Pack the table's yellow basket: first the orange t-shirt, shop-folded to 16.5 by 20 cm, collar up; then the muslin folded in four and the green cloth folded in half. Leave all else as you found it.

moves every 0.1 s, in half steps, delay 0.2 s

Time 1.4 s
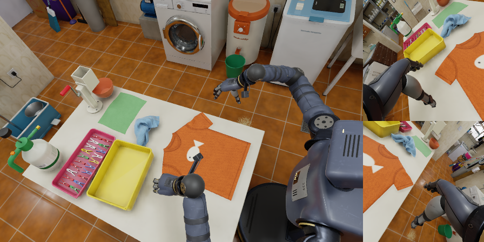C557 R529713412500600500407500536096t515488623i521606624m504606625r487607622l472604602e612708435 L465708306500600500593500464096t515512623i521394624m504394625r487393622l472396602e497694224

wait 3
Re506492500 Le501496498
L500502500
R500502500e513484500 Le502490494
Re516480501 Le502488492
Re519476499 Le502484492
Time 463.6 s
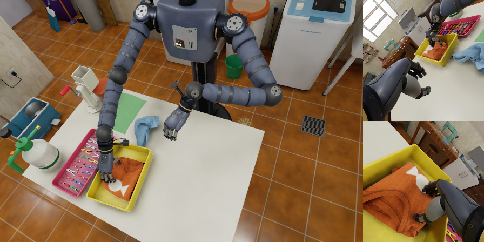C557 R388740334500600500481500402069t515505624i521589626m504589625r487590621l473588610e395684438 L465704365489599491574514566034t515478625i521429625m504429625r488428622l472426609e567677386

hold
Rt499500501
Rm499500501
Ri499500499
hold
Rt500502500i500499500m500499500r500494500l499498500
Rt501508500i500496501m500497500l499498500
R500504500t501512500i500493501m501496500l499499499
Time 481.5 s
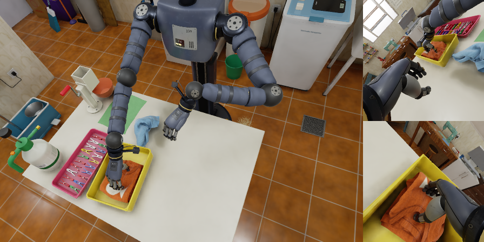C557 R400741326500600500478500402070t515504625i521590625m504590625r488591621l472592608e410678428 L465704366489599491574514566034t515478625i521429625m504429625r488428622l472426609e567677386

hold
R502502501
R506504500
R509504498i501501500
R511502497
R513502498
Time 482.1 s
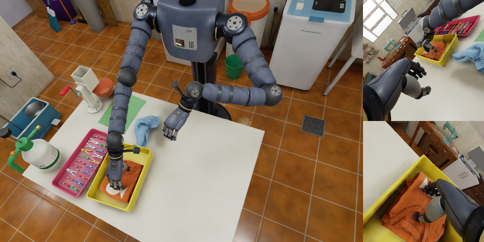C557 R401741326500600500478500402070t515504625i521590626m504590625r488591621l472592608e411678428 L465703366489599491574514566034t515478625i521429625m504429625r488428622l472426609e567677386

R513504498
R511504497
R509502497
R509504498
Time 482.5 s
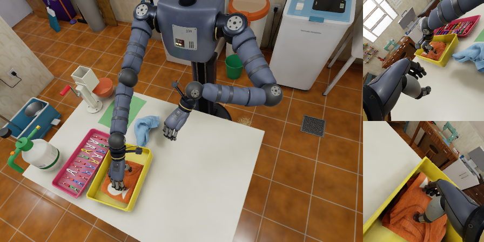C557 R403741325500600499478499402070t515504625i521590625m504590625r488591621l472592608e412678427 L465703366489599491574514566034t515478625i521429625m504429625r488428622l472426609e567677386

R506504500i500499500
hold
hold
hold
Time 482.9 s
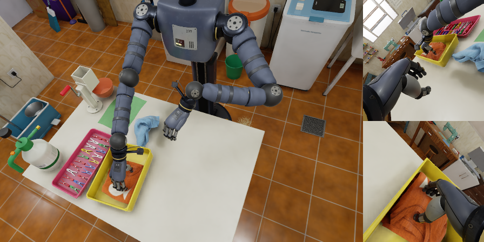C557 R405741324500600499478499402070t515504625i521590625m504590625r488591621l472592608e413678427 L465703366489599491574514566034t515478625i521429625m504429625r488428622l472426609e567677386

hold
R502492501
R502480501
R499464502
R499450504
R493442517502500501500
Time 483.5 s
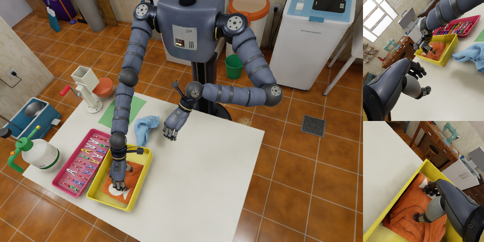C557 R405738325500600500478500402070t515504625i521590625m504590625r488591621l472592608e410678428 L465704365489599491574514566034t515478625i521429625m504429625r488428622l472426609e567677386

R488442532502500499500
R482450547504500499500
R480458552507498498500
R479460554
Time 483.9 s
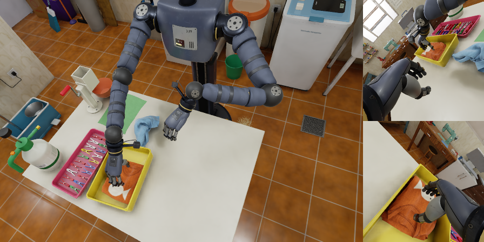C557 R403727329500600501478501402070t515504625i521590625m504590625r488591621l472592608e399680434 L465704365489599491574514566034t515478625i521429625m504429625r488428622l472426609e567677386

R481462557505498497500
R479462556507498498500
R477460556507498498500
R477462556506498500500e454490534
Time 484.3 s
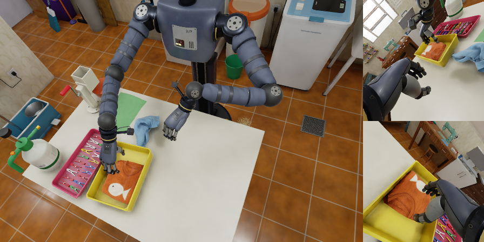C557 R399718341501600505479505402070t515504625i521590625m504590625r488591621l472592608e388682442 L465704365489599491574514566034t515478625i521429625m504429625r488428622l472426609e567677386

R477464556506498500500
R477468549505498497500
R478474544505498497500
R486482533
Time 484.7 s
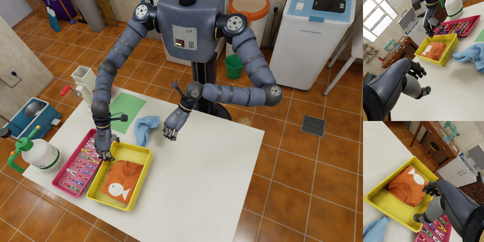C557 R394710353501600508480509402070t515504625i521590625m504590625r488591621l472592608e379680450 L465704365489599491574514566034t515478625i521429625m504429625r488428622l472426609e567677386

R491488522
R495494511
hold
R500500500502500501500
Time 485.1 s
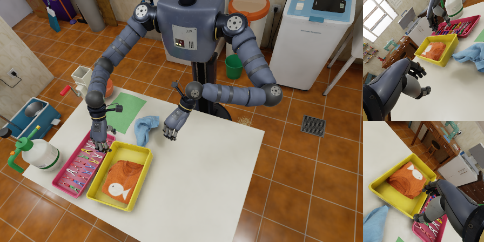C557 R391707360502599510481510402070t515504625i521590625m504590625r488591621l472592608e375680453 L465704365489599491574514566034t515478625i521429625m504429625r488428622l472426609e567677386

hold
hold
L495500511502498499500t500495500i500503500m500504500r500505500l500505500
L489500524503498497500i500504500m500505500
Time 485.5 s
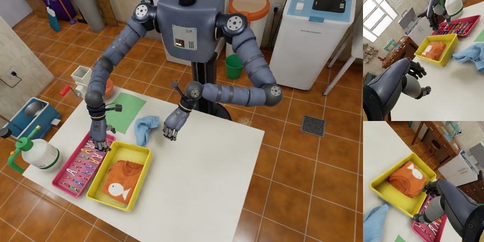C557 R391706360502599511481511402070t515504625i521590625m504590625r488591621l472592608e375679453 L465704365489599491574514566034t515478625i521429625m504429625r488428622l472426609e567677386

L482500538504496495500i500504500
L477502549504496495500t500497500i500501500m500501500
L469506562506494494500t500491498i500504499m500502499
L465508569506494494500t500498500i500501500m500501500e437508487
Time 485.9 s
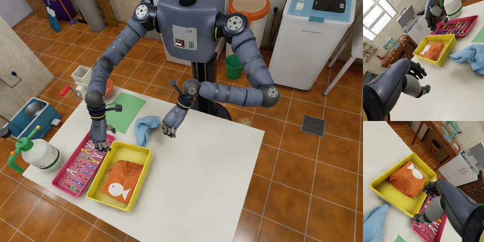C557 R391706360502599511481511402070t515504625i521590625m504590625r488591621l472592608e376679453 L462704372492599493573510568025t515473624i521433625m504434625r488433622l472431609e561678384

L461510572506494494500t500502500i500501500
L460514569506492494500
L459520567506492494500
L456524562506494495500t500501500
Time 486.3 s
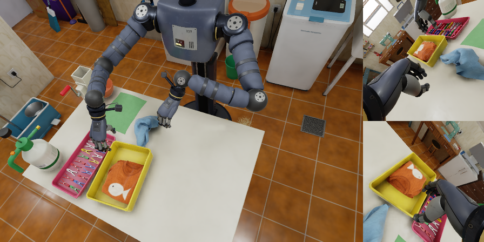C557 R391706360502599511481511402070t515504625i521590625m504590625r488591621l472592608e376680453 L455706386497600497570504571021t515471624i521434625m504434625r488433622l472431609e546681382

L453530557503494497500
L451536552501494498500
L453546546500494500500e442524518
L457556539
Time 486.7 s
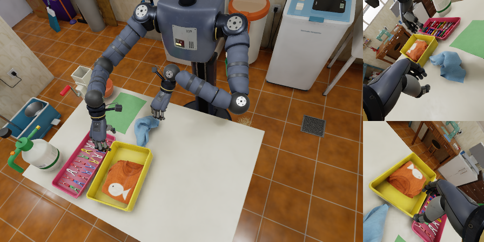C557 R391706360502599511481511402070t515504625i521590625m504590625r488591621l472592608e376680453 L445712399500600500566500575023t515472624i521434625m504434625r488433622l472431609e530686385

L464564531500496500500
L467566526500496500500
L471562520
L474554515500498500500
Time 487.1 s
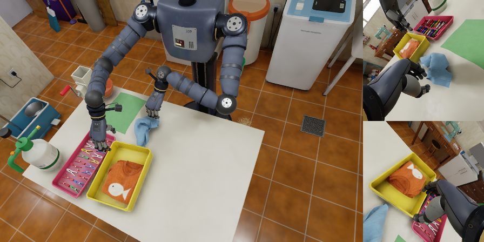C557 R391706360502599511481511402070t515504625i521590625m504590625r488591621l472592608e376680453 L436724407501600500564499577023t515472624i521434625m504434625r488433622l472431609e522693390

L482542511
L488530507
Le498502501
L500504500
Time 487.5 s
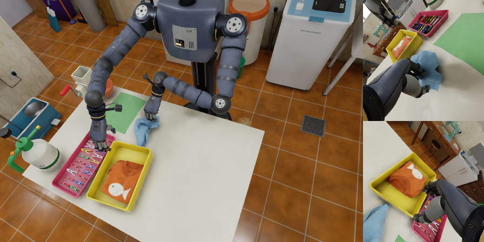C557 R391706360502599511481511402070t515504625i521590625m504590625r488591621l472592608e376680453 L431735410501600500563499578023t515472624i521434625m504434625r488433622l472431609e519697394

hold
hold
hold
L499502502
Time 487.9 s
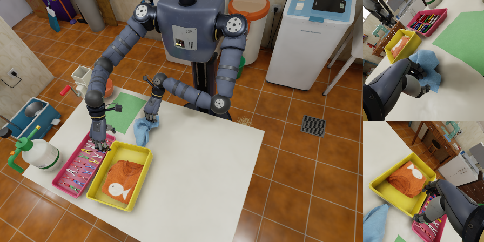C557 R391706360502599511481511402070t515504625i521590625m504590625r488591621l472592608e376680453 L431736411501600500563499578023t515472624i521434625m504434625r488433622l472431609e519697394

L499506502499498502500
L499510502
L499514502
L499518504
L499520504
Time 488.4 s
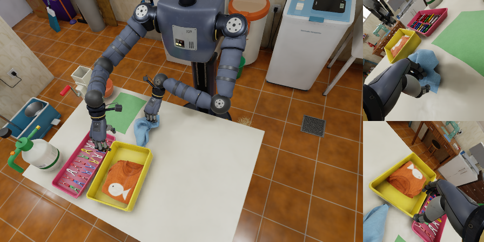C557 R391706360502599511481511402070t515504625i521590625m504590625r488591621l472592608e376680453 L431738411500600500562500578023t515472624i521434625m504434625r488433622l472431609e519698395

L499518504
L499516504
L499512502
L499508502
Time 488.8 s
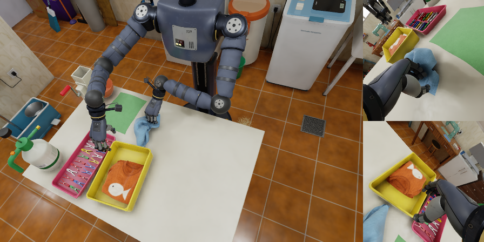C557 R391706360502599511481511402070t515504625i521590625m504590625r488591621l472592608e376680453 L430742412500600500562500578023t515472624i521434625m504434625r488433622l472431609e519700396

L500504500
L500502500i500500501
hold
hold
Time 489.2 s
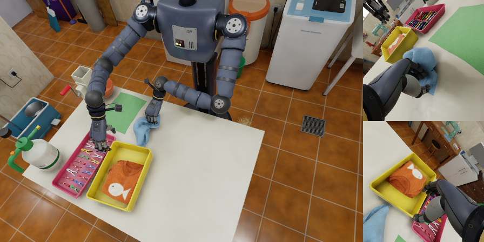C557 R391706360502599511481511402070t515504625i521590625m504590625r488591621l472592608e376680453 L430743412500600500562500578023t515472624i521434626m504434625r488433622l472431609e519700397

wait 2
L500504500
Li501500500
L500504500
Li501499499
L500504500
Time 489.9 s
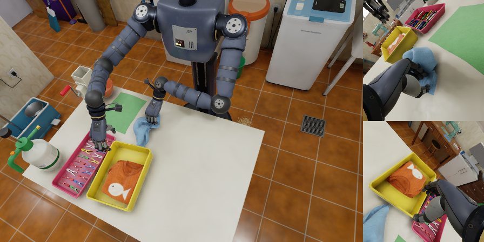C557 R391706360502599511481511402070t515504625i521590625m504590625r488591621l472592608e376680453 L430744412500600500562500578023t515472624i521435626m504434625r488433622l472431609e519700397

Li500499500
hold
Li499499501
hold
L500502500502500501500
Li500498500
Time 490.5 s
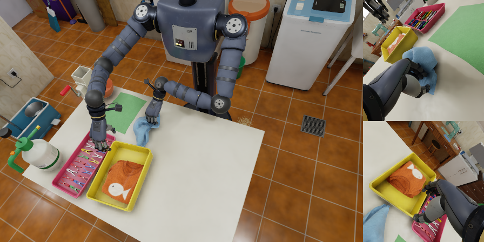C557 R391706360502599511481511402070t515504625i521590625m504590625r488591621l472592608e376680453 L430744412500600500562500578023t515472624i521435625m504435625r488433622l472431609e519701397

L500502500500500500500
hold
L500502500
L500504500
L500508500
Li500498501m499499500
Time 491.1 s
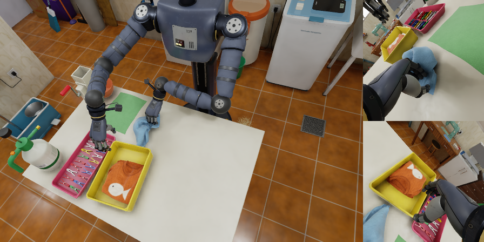C557 R391706360502599511481511402070t515504625i521590625m504590625r488591621l472592608e376680453 L430744412499600500562500578023t515472624i521435625m504435625r488433622l472431609e520701397

hold
hold
Li500497501m500499500
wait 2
Lt500495500i500503500m500504500r500505500l500505500
L502510499i500504500
Lm500505500r500505500l500505500
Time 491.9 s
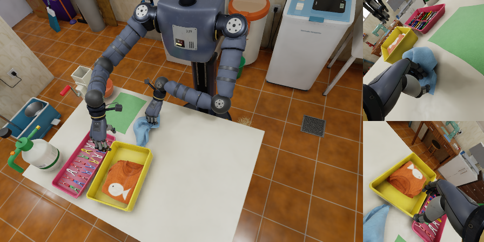C557 R391706360502599511481511402070t515504625i521590625m504590625r488591621l472592608e376680453 L430744412499600500562501578023t515472624i521435625m504434625r488433622l472431609e520701397

Lt500496500i500504500m500505500r500506500l500505500
L501508502t500496500i500504500m500505500r500505500l500505500
Lt500496500i500504500m500505500r500506500l500505500
Lt500496500i500504500m500505500r500506500l500505500
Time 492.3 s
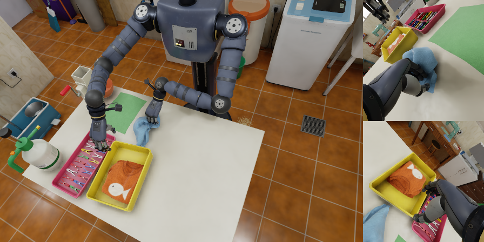C557 R391706360502599511481511402070t515504625i521590625m504590625r488591621l472592608e375680453 L430744412499600500562501578012t515467624i521439625m504440625r487441622l472438609e520701397

L501506498t500496500i500504500m500505500r500506500l500505500
Lt500495500i500505500m500505500r500506500l500505500
Lt500495500i500505500m500505500r500506500l500505500
L501508498t500495500i500505500m501505500l500505500
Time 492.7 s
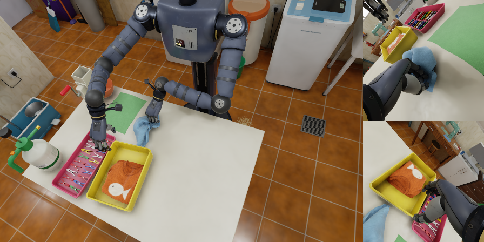C557 R391706360502599511481511402070t515504625i521590625m504590625r488591621l472592608e376680453 L430744412499600500562500578003t515463624i521444625m503446625r487448622l472445609e520701397

Lt500494500i500505500m501505500l500504500
Lt500493500i500505499
L501508498t501491497i500505498m500503499
L501508498t502477490i499512495m500506496
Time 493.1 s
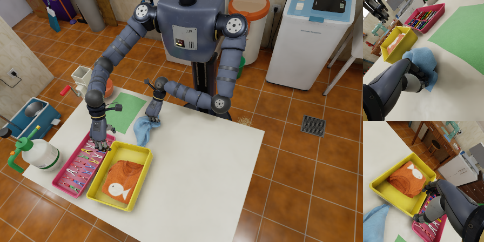C557 R391706360502599511481511402070t515504625i521590625m504590625r488591621l472592608e376680453 L430744412499600500562500578000t515460625i521449626m504451626r487453622l472450609e520701397

Lt504463482i498520491m501510494
L501506498t505460480i498520490m501511494
Lm502509495
Lt507464482
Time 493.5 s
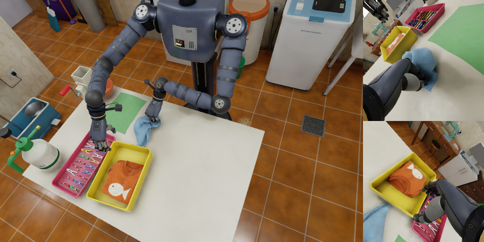C557 R391706360502599511481511402070t515504625i521590625m504590625r488591621l472592608e375680453 L430744412499600500562500578000t513456624i521452625m503454624r487453622l472451609e520701397

hold
hold
hold
R500498500 L504492499
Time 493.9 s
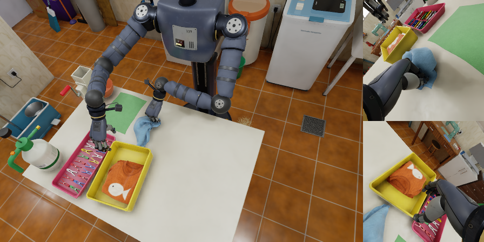C557 R391706360502599511481511402070t515504625i521590625m504590625r488591621l472592608e376680453 L430744412499600500562500578000t513452624i521450626m503454625r487453622l472451609e520701397

R502496501498500499500 L507480498
R503494503496500501500 L508462494498500501500
R506492506496498501500 L512446493
R508490507496498501500 L517432493497500503500
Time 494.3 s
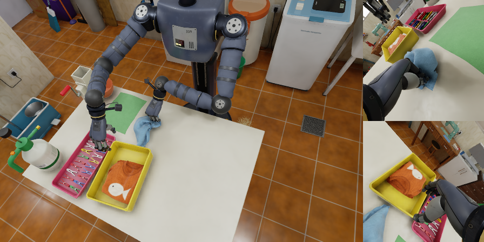C557 R391706360502600509481510402070t515504625i521590625m504590625r488591621l472592608e375680454 L431740411499600500562501578000t513452624i521449626m503454625r487453622l472451609e520700396

R510490507496500501500 L519428491495500503500e505468476
R512490510494502498500 L521426487495500503500
R514488510494500498500 L521426486495502503500t502505501i500501500m501496501r500496500l500496500
R515488513495502496500 L522426484494500505500
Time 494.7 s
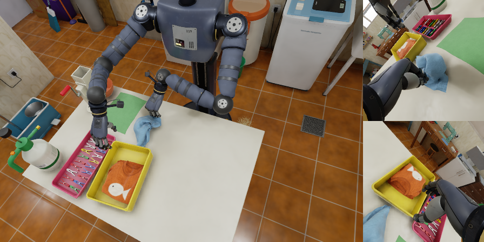C557 R394703362502600506481506402070t515504625i521590625m504590625r488591621l472592608e374680455 L435725409497600496562505578000t513452624i521449626m503454625r487453622l472451609e522694391

R517488513494504494500 L523426480492500506500l500497500
R518488516493506489500 L525428478492500506500e515464477
R520488517491508487500 L526430477492500506500
R521488519492510485500 L524430476489500507500t500500499m500498500
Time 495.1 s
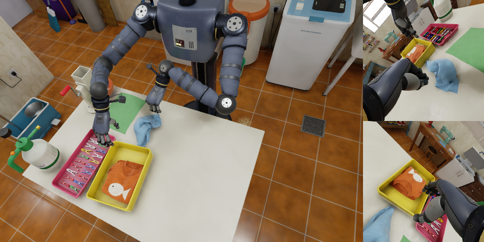C557 R397701364506600500479502402070t515504625i521590625m504590625r488591621l472592608e373682458 L440709405493599491562512578000t514457625i522448626m504451625r487449622l473447609e525687387

R521488519490510484500 L525430474489500507500
R523488520491512483500 L527432473489500507500t501499499
R523490520491512483500 L527432473489500509500t501497499i500501499m500501500
R523492520489512480500 L527432473489500509500t501496499e529462482
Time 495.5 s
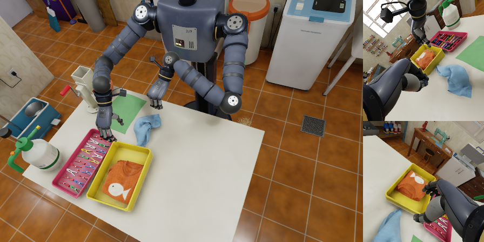C557 R402698368517598492471498404070t515504625i521590625m504590625r488591621l472592608e372686463 L445694399487598484561521576000t514458624i521450626m504450625r487449622l473447609e529681383

R523492522489512480500 L525432472489500509500
R523492522489512480500 L523432472489500509500t501497499i500499500m501500500
R521494519489512480500e498516527 L523430472487500509500t501498499i500498500
R522496517489512482500 L525430474487500509500
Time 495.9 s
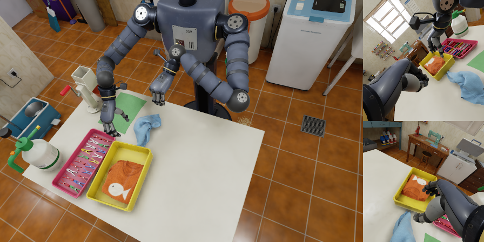C557 R408696372530594482462495408070t515504625i521590625m504590625r488591621l472592608e372690468 L450679392480595476559531574000t513459625i521451625m504450625r487449622l473447609e536673379

R522496517487514481500 L525430474488500511500t501497499
R522498517487514479500 L523432473488500511500t501496499
R520498517487512479500 L523432473486500510500
R520498517487512479500 L523434473487500509500e533468495
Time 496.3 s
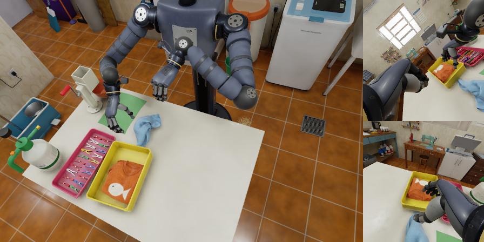C557 R413695375541586470452492413070t515504625i521590625m504590625r488591621l472592608e372695475 L455664386473590467556543571000t513459624i521451625m504450625r487449622l473447609e542666378

R520498517487514479500 L520436475487500509500t501497499e530470497
R520498517487514479500 L520438475488500511500e529476500
R520500517487514479500 L520440475488500511500i501498500e531478501
R519500514487514479500 L518442474486500510500
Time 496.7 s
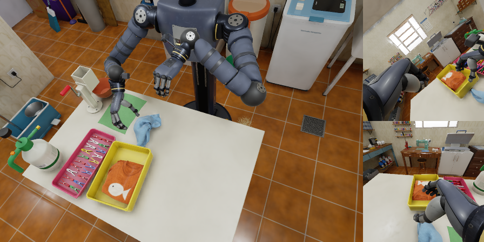C557 R418694378550576458442492419070t515504625i521590625m504590625r488591621l472592608e375702481 L459649380467585459553553566000t513459624i521451625m504450625r487449622l473447609e548660377

R517502513487514479500 L518444476487500509500
R517502513487514479500 L517446478489500509500
R517502513486512479500 L517448480488500511500
R517502513486514479500 L515450479486498510500
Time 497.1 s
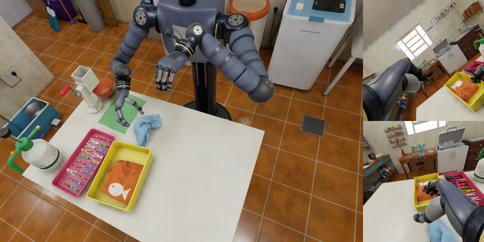C557 R422694381555563445433494426070t515504625i521590625m504590625r488591621l472592608e380709487 L463637375461578452549562561000t513459624i522451625m504450625r487449622l473447609e554657377

R517502512487514481500 L515452477487498509500
R515502511489512482500 L512456481489500509500
R512502508490510484500 L511464485491500508500
R511502505493508488500 L508474488492500506500
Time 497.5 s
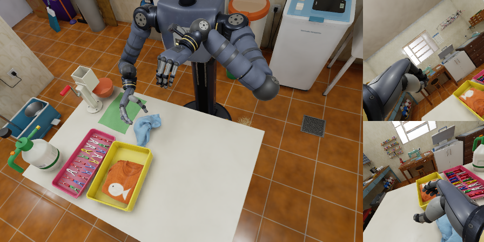C557 R425694383558549434426498433070t515504625i521590625m504590625r488591621l472592608e389717493 L466626370456571445544571555000t513459624i522451625m504450625r487449622l473447609e558655378

R507502504494506492500 L505482491
L502490494498500501500
hold
hold
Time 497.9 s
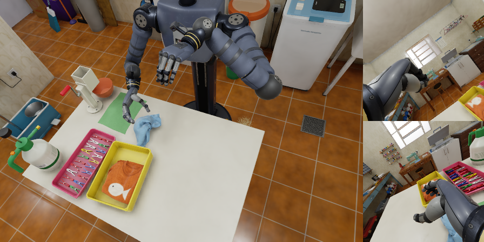C557 R427694384558542430423500436070t515504625i521590625m504590625r488591621l472592608e394720496 L467622368454567442542574552000t513459624i522451625m504450625r487449622l473447609e559654378

Li500497501
hold
Lt500498499
Lt500497499i500499500
Lm500501499
